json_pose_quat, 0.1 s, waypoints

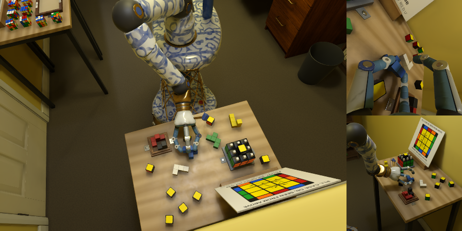R 613 -32 56, 91 -1 -42, 21 -86 46, 45, tips 0 -31 147, 26 15 146, -26 16 147. Camera 899 -56 879, -47 -2 -88, 9 99 -7
{"arm": {"position": [0.613, -0.032, 0.056], "rotation": [0.144, 0.813, 0.218, 0.520], "gripper": 0.045, "thumb": [0.000, -0.031, 0.147], "index": [0.026, 0.015, 0.146], "middle": [-0.026, 0.016, 0.147]}}

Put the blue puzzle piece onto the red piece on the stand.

{"arm": {"position": [0.612, -0.033, 0.063], "rotation": [0.151, 0.796, 0.213, 0.546], "gripper": 0.044, "thumb": [0.000, -0.030, 0.146], "index": [0.026, 0.016, 0.146], "middle": [-0.025, 0.014, 0.147]}}
